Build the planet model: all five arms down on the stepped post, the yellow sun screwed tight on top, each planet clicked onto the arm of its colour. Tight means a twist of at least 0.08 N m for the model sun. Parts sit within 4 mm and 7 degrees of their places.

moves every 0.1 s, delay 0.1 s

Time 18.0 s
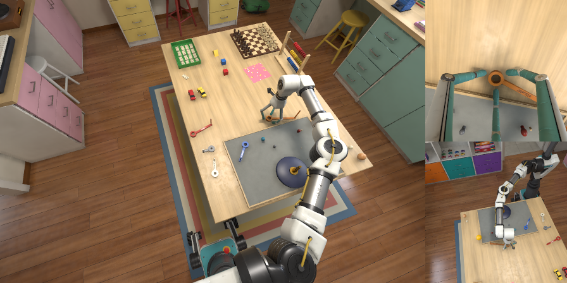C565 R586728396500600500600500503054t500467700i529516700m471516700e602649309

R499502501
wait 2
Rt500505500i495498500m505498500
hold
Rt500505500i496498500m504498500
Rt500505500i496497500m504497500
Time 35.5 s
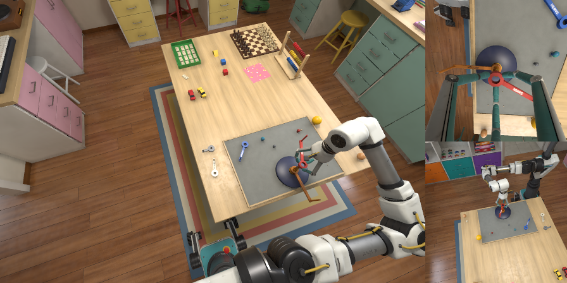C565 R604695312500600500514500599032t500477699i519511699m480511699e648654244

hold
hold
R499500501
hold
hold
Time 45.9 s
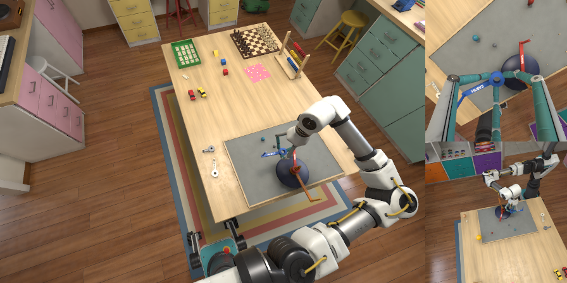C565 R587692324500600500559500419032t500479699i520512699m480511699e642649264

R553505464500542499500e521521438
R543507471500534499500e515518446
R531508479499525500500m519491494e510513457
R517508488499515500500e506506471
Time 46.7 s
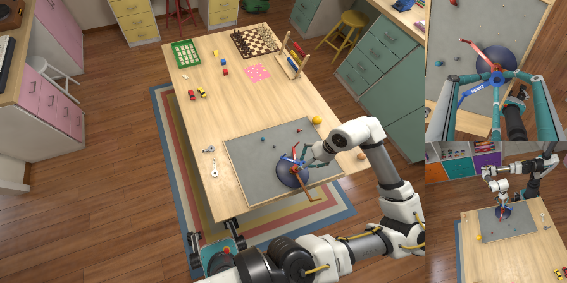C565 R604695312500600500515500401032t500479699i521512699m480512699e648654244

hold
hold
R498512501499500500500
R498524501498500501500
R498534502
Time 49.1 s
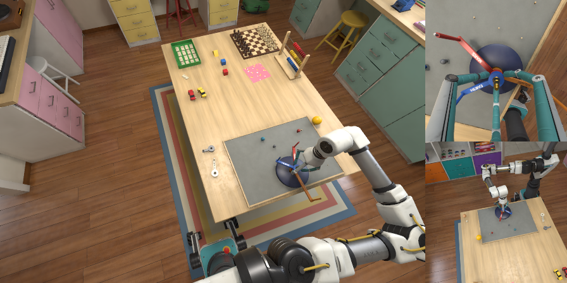C565 R604712313499600498515498401044t500472699i525515699m475515700e649655240

Rt500494500i504502500
hold
hold
R499500501
R498492501
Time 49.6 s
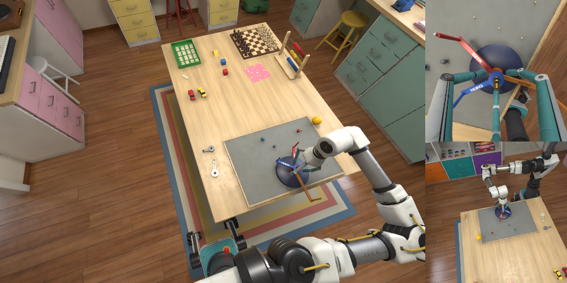C565 R604712313499600498515499401054t500467699i529517699m471517700e649655240

R497479501500499500500e500503500
R492463501500494500500e499502507
R483449500500487500500
R470450500500476500500
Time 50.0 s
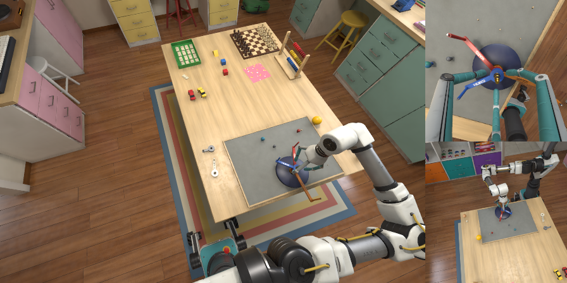C565 R602701313499600499520499402054t500467699i529517699m471517700e648654244

R458463500500465500500
R449480500500457500500
R444492499500453500500
R442498499500452500500
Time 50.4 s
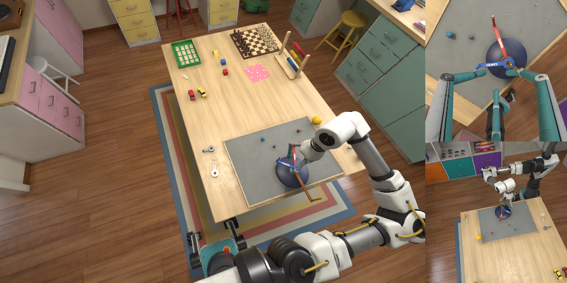C565 R588692312500600499560499420054t500467699i529517699m471517700e645651256

R442500499500452501500
R442501500500452501500
R442501499500451501500
R442501499500451501500e480489538
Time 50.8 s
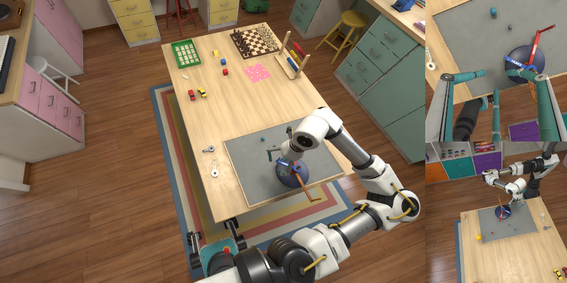C565 R567691312500600499595500470054t500467699i529517699m471517700e639648270

R442501499501451501500e477487537
R443501499501452501500
R443501499500452501500
R443502499500452501500
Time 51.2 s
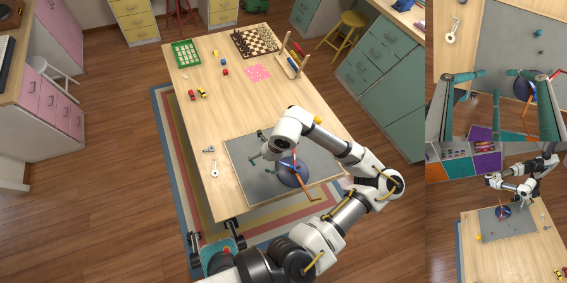C565 R551691312500600499598500518054t500467699i529517699m471517700e630643285

R442503500500451501500
R442504499500451501500
R442507499500451500500e460494536
R442511499500452500500e458496534
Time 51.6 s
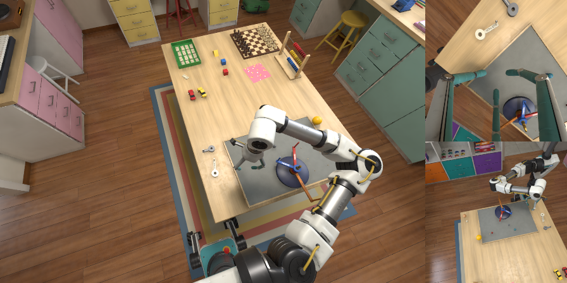C565 R530693311500600499569500572054t500467699i529517699m471517700e616641300

R442516499500452501500e458499531
R443525499500452501500
R444535499500453501500
R450546500501458500500
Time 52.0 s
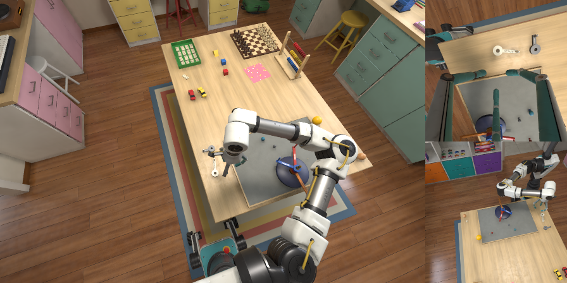C565 R514699311501600499528501596054t500467699i529517699m471517700e600642311

R460556500501466501500
R472556500500476501500
R484549500500486501500e493520504
R492535500
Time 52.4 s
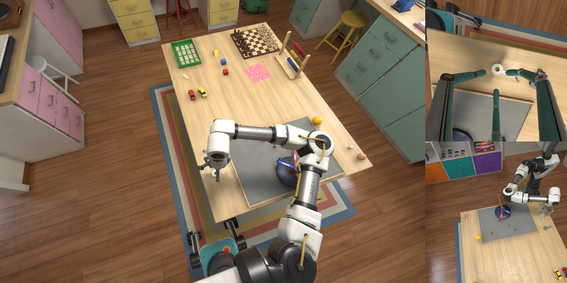C565 R504716311501600499497501600054t500467699i529517699m471517700e591650316

hold
R499510500
hold
hold
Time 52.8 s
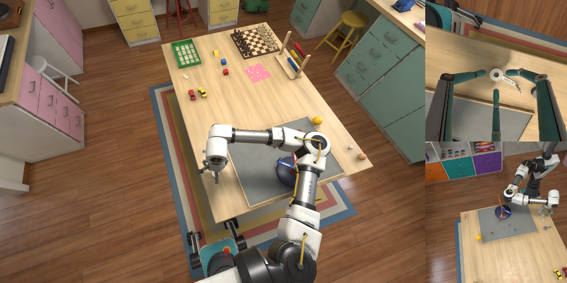C565 R503721311500600500495500600054t500467699i529517699m471517700e591652316

hold
hold
R498509500
R497517500
R497522500
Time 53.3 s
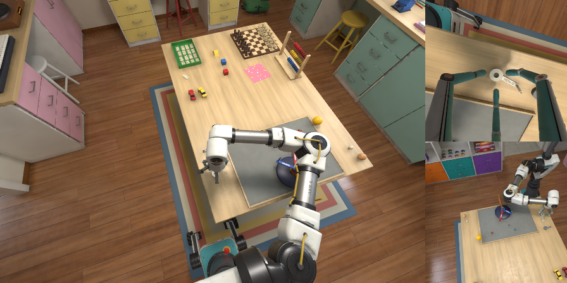C565 R503723311500600500495500600054t500467699i529517699m471517700e591653316

R498521501
R498515501
hold
hold
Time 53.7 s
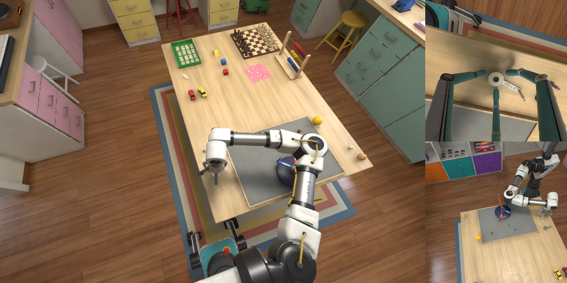C565 R503728311500600500495500600054t500467699i529517699m471517700e590655316

R499502500
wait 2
Rt500504500i496498500m504497500
hold
Rt500504500i496498500m504497500
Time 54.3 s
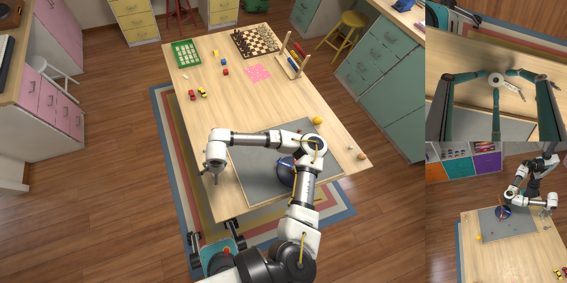C565 R503728310500600500495500600046t500470699i525515699m475514700e591655316

Rt500504500i496498500m504498500
Rt500504500i496498500m505498500
Rt500504500i496498500m504498500
Rt500504500i496498500m504497500
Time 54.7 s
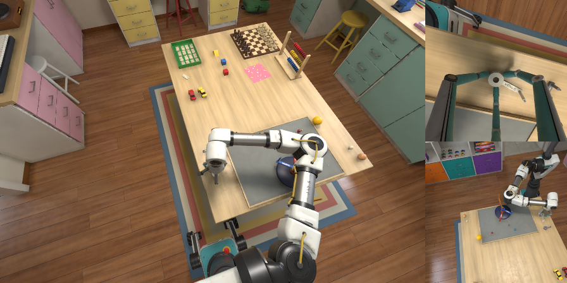C565 R503728310500600500495500600037t500475699i521513699m479512700e591655316

Rt500504500i496497500m504497500
R500494501t500503499i496497498m505497498
R501481501500501500500t500508497i489493496m512494496
R505464501500503500500t500513496i483490494m518490494
R511449501500505500500t500513496m517490494
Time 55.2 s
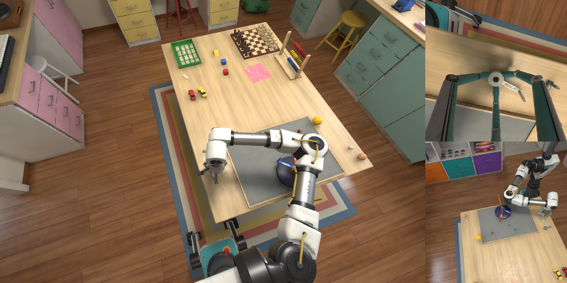C565 R503722310500600500496500600033t500477699i520512699m481511699e591653315

R522442500500509499500m516490494e525470488
R533442501500513499500
R544448501500517499500i484489494
R553457501499521500500
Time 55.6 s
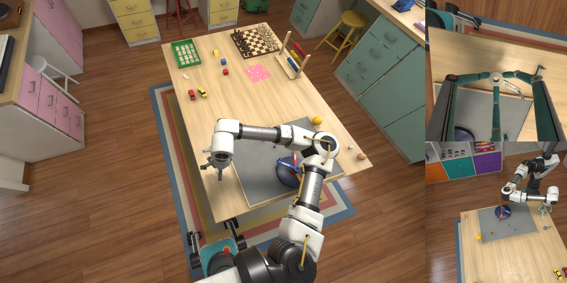C565 R513704311500600501509499600032t500477698i520512699m482511699e600645311

R560467501499523500500
R563475501499525499500
R564482501500525499500
R564488501500525499500
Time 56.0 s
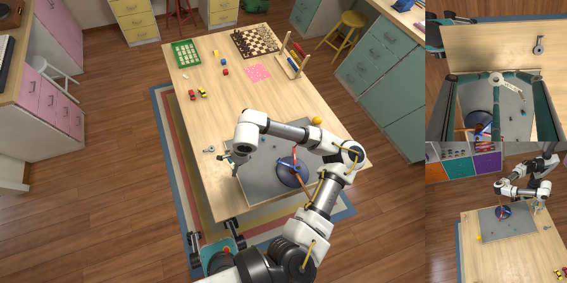C565 R533694311499600500535500594032t500477698i520512699m482511699e617643299

R564493501500525499500
R564496501499525499500
R564499501499525499500
R565500501499525499500
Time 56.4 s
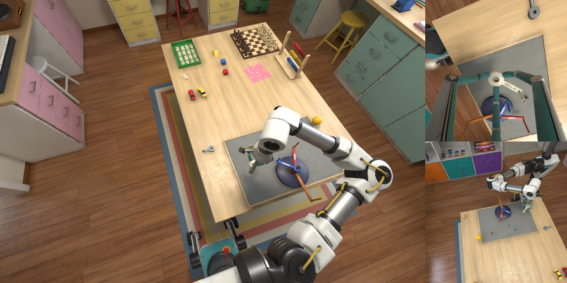C565 R554692312499600500560500580032t500477698i520512699m482511699e632646282

R565501501500526499500
R565502501500526499500
R564502501500525499500
R564502501500525499500e524511442
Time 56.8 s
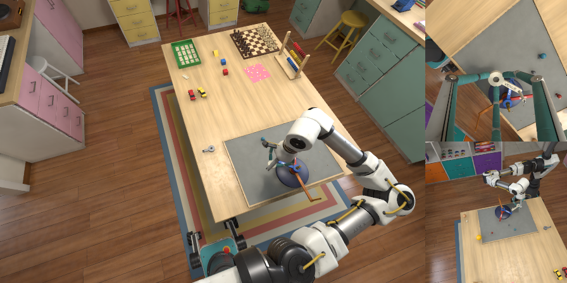C565 R573692312499600500579501562032t500477698i520512699m482511699e642649264

R564503501500525499500e519513446
R563505501500525499500
R555506501500522499500
R543508500500517499500
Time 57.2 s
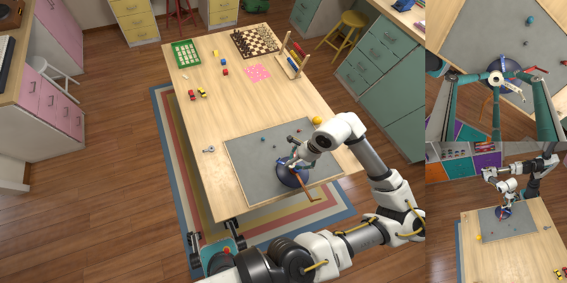C565 R594693312499600500593501537032t500477698i520512699m482511699e647652248

R529507501500511499500
R515505501500506499500
R506503501
hold
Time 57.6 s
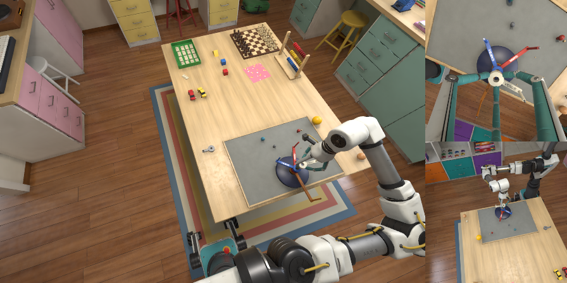C565 R604695312500600500597500525032t500477698i520512699m482511699e648653244

hold
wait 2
Rt500512497i484488494m515489494
hold
R498500501
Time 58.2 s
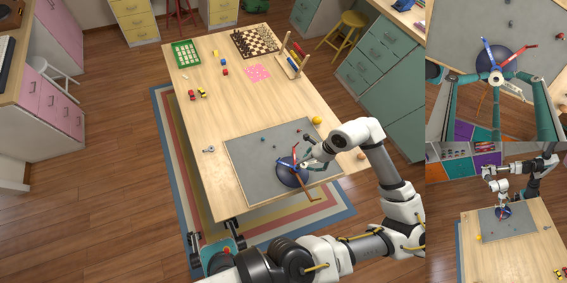C565 R604695312500600500597500525032t500477699i520512699m482511699e648653244

hold
hold
R499510501500500499500
R499520502
R499527502
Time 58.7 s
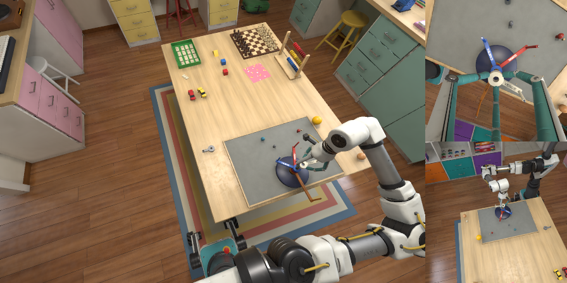C565 R604697312501600500597499525032t500476699i520511699m482511699e648653243

R499527501
R499524500
R499519500
R499515500
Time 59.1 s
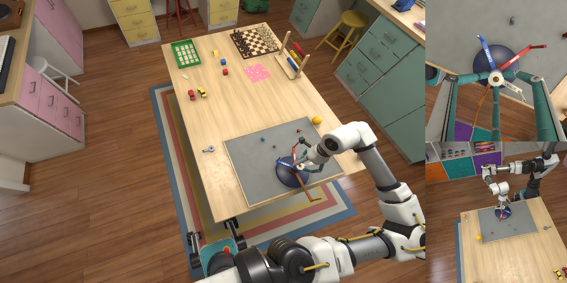C565 R604705312501600500597499525032t500476699i520511699m482511699e649653241

R499512501
R499511501
R499510501
hold
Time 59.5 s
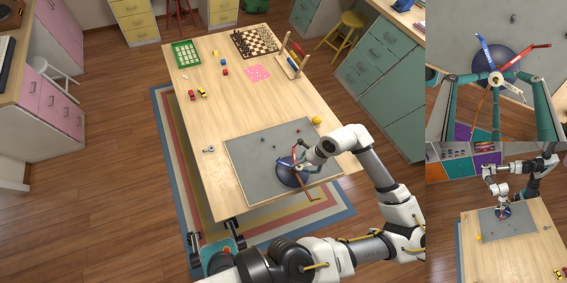C565 R604708312501600500597499525032t500476699i519512698m481511698e649653240

Ri486488495m515490495
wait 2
Rt500506499i493494498m508495498
Rt500499500i499500500m500499500
Ri501500500m499500500
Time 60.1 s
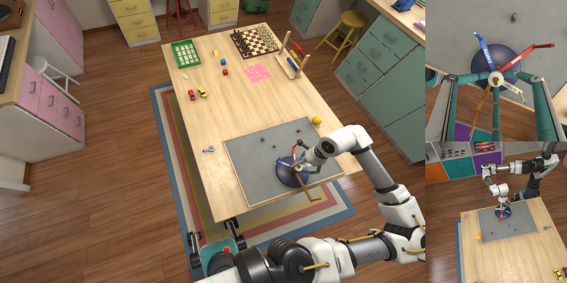C565 R604708312501600500597499525034t500476699i520512699m481511699e649653240

Rt500498500i501500500m499500500
Rt500498500i502500500m499501500
Rt500497500i502501500m498501500
Rt500494500i507503500m492504500
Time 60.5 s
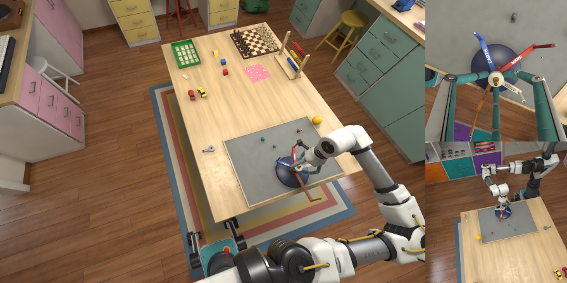C565 R604708312501600500597499525040t500472699i523514699m478513699e649653240

Ri506503500m493504500
hold
Rt500499500i502501500
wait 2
R497493501500501499500e500505499
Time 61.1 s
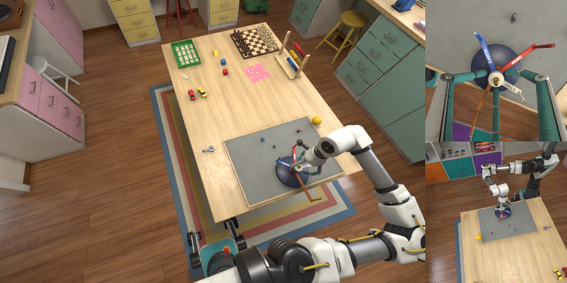C565 R604708312501600500597499525053t500467699i529516699m472516699e649653240

R493480503500502499500
R482469507500505500500
R465464512500509500500
R450467516500513500500m499500500
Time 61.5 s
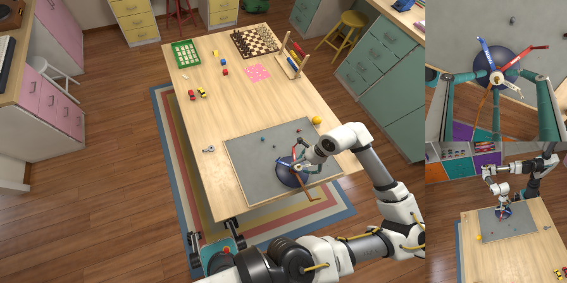C565 R601701314501600500598499522053t500467699i529516699m472516699e647653247

R438476520500516500500
R432486521500517500500
R429494522500518500500
R428498523500519500500
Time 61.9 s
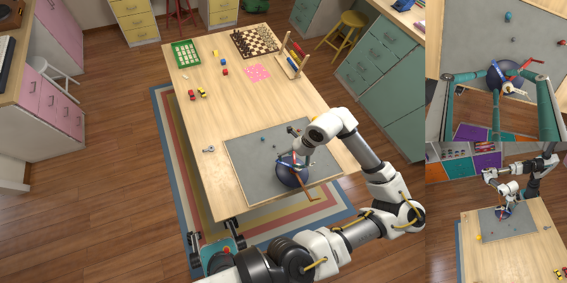C565 R582693320502600500600498504053t500467699i529516699m471516699e641649267

R428500523500519501500
R428501523500519501500
R428501522500519501500e461490551
R428502522500519501500e458489548
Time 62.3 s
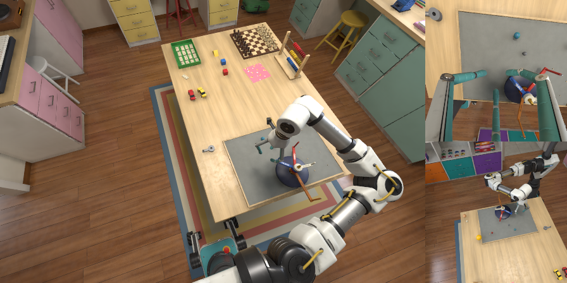C565 R556693328501600499598499480053t500467699i529516699m471516699e628646288

R428504523501519500500e456490545
R428506522501519500500e451490543
R428509522501519500500
R429513522501519501500
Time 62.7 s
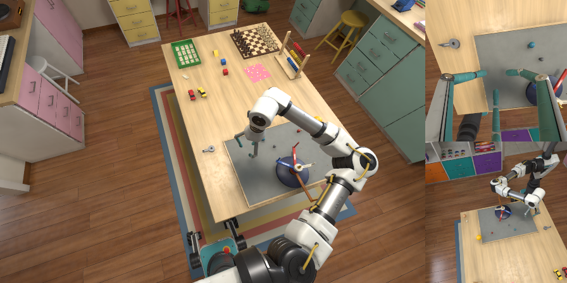C565 R536694334501600499592499462053t500467699i529516699m471516699e611642304

R430517522501518501500
R433524521501518501500
R436532521501517501500
R443542518500515501500
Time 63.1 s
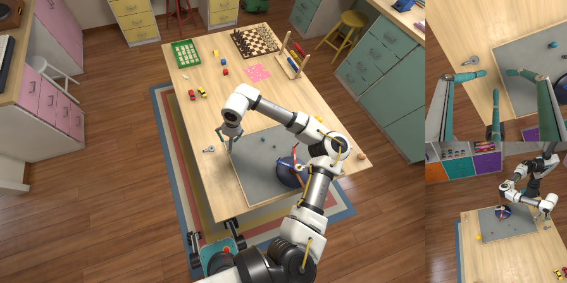C565 R511701342501600500581499442053t500467699i529516699m471516699e593643314

R453551515500512501500
R466553511501509500500
R480546506e489516504
R490533503e498510501
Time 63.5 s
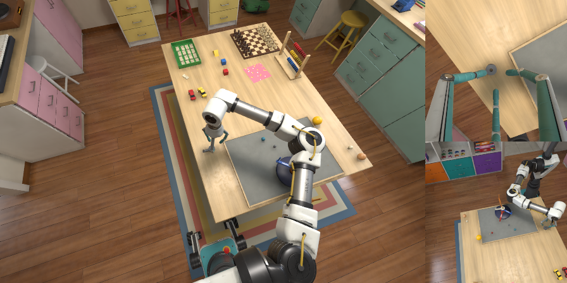C565 R500714346501600499574499433053t500467699i529516699m471516699e582649319

R496519501
R498510501
hold
hold
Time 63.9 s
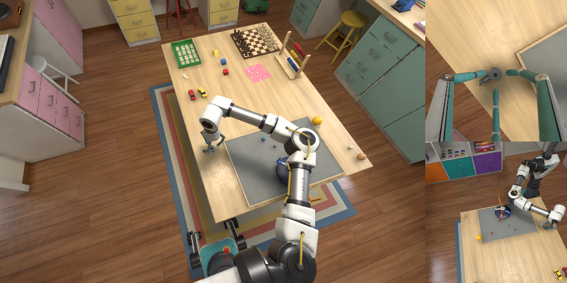C565 R498721346501600500573500432053t500467699i529516699m471516699e581650319

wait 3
R500502501
hold
hold
R499502500
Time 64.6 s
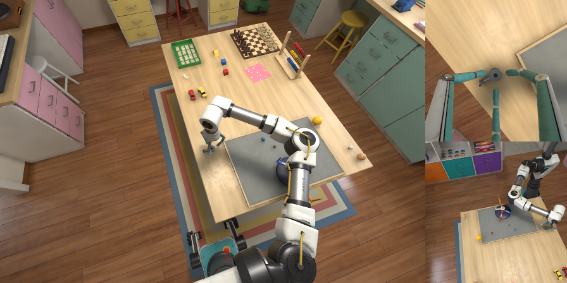C565 R498721346500600500573500432053t500467699i529516699m471516699e582651319

hold
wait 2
R498509501
R498517501
R498522501
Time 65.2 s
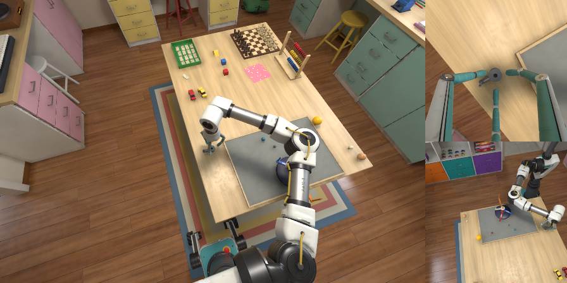C565 R498723346501600500573500432053t500467699i529516699m471516699e581652319

R498521501
R498514501
hold
hold
